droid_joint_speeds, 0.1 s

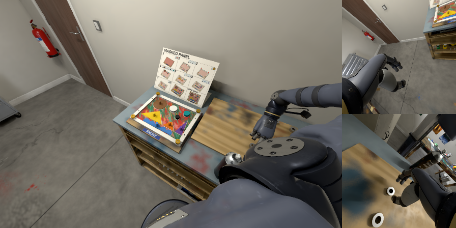R joints 36 107 -83 91 131 -77 -152, 163 -564 945, 0 0 -100, -47 88 0, 44, tips 15 17 124, 24 76 125, 6 76 125, -10 40 66, -21 39 59. L joints 72 108 -50 110 112 -74 -14, 375 482 1241, 0 0 -100, -94 34 0, 34, tips 15 -22 124, 24 -72 126, 6 -71 125, -10 -40 66, -22 -39 60. Torso joints 789. Base. Head -30 49. Camera 117 -39 1497, 57 -33 -75, -50 -87 0

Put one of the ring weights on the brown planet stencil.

[-0.05, -0.19, -0.13, -0.13, 0.01, 0.18, -0.07, 0.54, 0.000, 0.000, 0.000, 0.000, 0.000, 0.000, 0.000, 0.000, 0.000, 0.000, 0.000, 0.000, 0.000, 0.000, 0.000, 0.00, 0.01, -0.01, 0.00, 0.01, 0.00, -0.01, 0.64, 0.000, 0.000, 0.000, 0.000, 0.000, 0.000, 0.000, 0.000, 0.000, 0.000, 0.000, 0.000, 0.000, 0.000, 0.000, 0.000, 0.000, 0.000, 0.00, 0.00, 0.00]
